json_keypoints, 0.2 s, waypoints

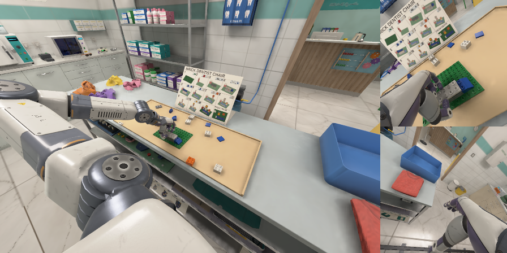R 351 -486 307, 0 0 -100, 100 0 0, 96, tips 15 -12 123, 21 106 124, 4 106 125, -13 107 122, -28 104 102. L 334 545 37, 1 -6 -100, -96 -28 1, 15, tips 18 -26 107, 17 -68 107, 6 -45 63, -10 -43 56, -22 -41 51. Base. Head 52 39. Camera 103 67 518, 48 61 -63, 78 -62 0
{"right": {"points": [350.9, -485.8, 427.5, 293.0, -485.7, 307.4, 409.0, -485.6, 307.5], "thumb": [14.9, -12.0, 123.1], "index": [21.1, 105.6, 124.2], "middle": [3.9, 106.3, 125.3], "ring": [-12.6, 106.7, 121.6], "little": [-28.1, 104.4, 102.2]}, "left": {"points": [333.0, 552.3, 156.8, 317.4, 539.7, 37.2, 351.2, 549.5, 36.9], "thumb": [18.4, -26.3, 106.8], "index": [17.3, -68.3, 107.3], "middle": [6.0, -44.7, 62.9], "ring": [-9.9, -43.3, 55.8], "little": [-21.7, -41.5, 51.0]}, "base": [0.0, 0.0, 0.000], "head": [0.901, 0.682]}

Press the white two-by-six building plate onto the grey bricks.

{"right": {"points": [350.8, -485.9, 427.5, 292.9, -485.8, 307.5, 408.9, -485.7, 307.6]}, "left": {"points": [332.1, 552.9, 156.8, 323.9, 542.4, 37.1, 343.2, 547.9, 37.0], "thumb": [19.1, -44.6, 97.9], "index": [20.3, -51.5, 99.5], "middle": [6.0, -44.8, 62.9], "ring": [-10.1, -43.6, 55.6], "little": [-21.0, -40.6, 51.7]}, "base": [0.0, -0.1, 0.000]}
